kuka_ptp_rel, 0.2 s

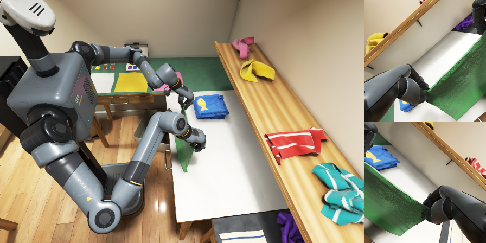R joints 30 49 -30 125 37 -90 49, 551 -168 1051, -6 0 -100, 99 8 -6, 0, tips 16 48 122, 25 62 124, 6 62 124, -13 56 121. L joints 50 50 -53 122 40 -87 67, 552 72 1048, -6 0 -100, -99 9 6, 0, tips 16 -39 124, 24 -50 125, 6 -50 125, -13 -48 121. Torso joints 722. Base. Camera 413 -574 1721, 13 63 -77, 99 -14 5

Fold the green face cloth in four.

R: PTP_REL {A1 1.88, A2 -1.49, A3 -1.52, A4 -5.16, A5 0.02, A6 2.05, A7 -1.61}
L: PTP_REL {A1 0.92, A2 -1.93, A3 -0.88, A4 -5.07, A5 0.08, A6 2.12, A7 -1.98}
